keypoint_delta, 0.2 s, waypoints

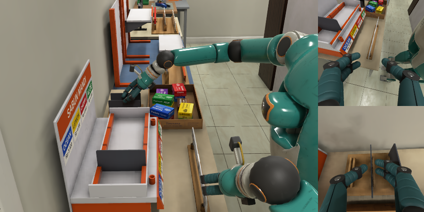R -142 595 1192, -70 71 -1, -2 0 100, 17, tips 0 -16 143, 12 17 145, -12 17 145. L 139 480 547, -13 66 74, 98 -1 18, 49, tips 0 34 146, 12 -33 147, -12 -33 147. Base. Camera 683, 0 47 88, 100 1 0

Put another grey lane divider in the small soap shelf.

R495515500499500504499500495t500499502i500499502m500499502 L500500500505500501496500499t500501500i500499500m500499500 B500500500
